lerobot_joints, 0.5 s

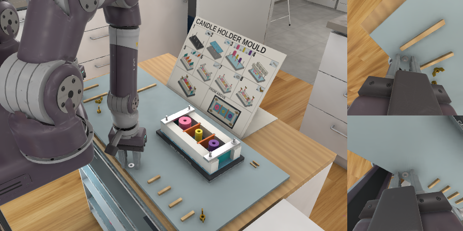R joints -31 37 50 106 0 -13 -14, 258 -70 24, 0 0 -100, 71 -71 0, 28. L joints 40 30 61 88 -13 1 18, 272 368 24, 0 0 -100, 71 -71 0, 29. Torso joints 816. Base. Camera -27 -658 687, 48 64 -61, 80 -60 0
{"right_j1.pos": -31.0, "right_j2.pos": 37.4, "right_j3.pos": 49.6, "right_j4.pos": 106.1, "right_j5.pos": -0.1, "right_j6.pos": -13.3, "right_j7.pos": -13.8, "right_grip.pos": 30, "left_j1.pos": 40.0, "left_j2.pos": 30.5, "left_j3.pos": 60.7, "left_j4.pos": 88.1, "left_j5.pos": -12.8, "left_j6.pos": 0.7, "left_j7.pos": 17.8, "left_grip.pos": 30, "t1.pos": 816.0, "forward.pos": 0.0, "left.pos": 0.0, "turn_left.pos": 0.0}

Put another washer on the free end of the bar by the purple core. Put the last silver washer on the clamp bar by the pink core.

{"right_j1.pos": -31.0, "right_j2.pos": 37.9, "right_j3.pos": 49.5, "right_j4.pos": 105.7, "right_j5.pos": -0.1, "right_j6.pos": -13.1, "right_j7.pos": -13.9, "right_grip.pos": 10, "left_j1.pos": 40.0, "left_j2.pos": 31.2, "left_j3.pos": 59.6, "left_j4.pos": 88.7, "left_j5.pos": -12.6, "left_j6.pos": 0.5, "left_j7.pos": 17.7, "left_grip.pos": 5, "t1.pos": 815.3, "forward.pos": 0.0, "left.pos": 0.0, "turn_left.pos": 0.0}
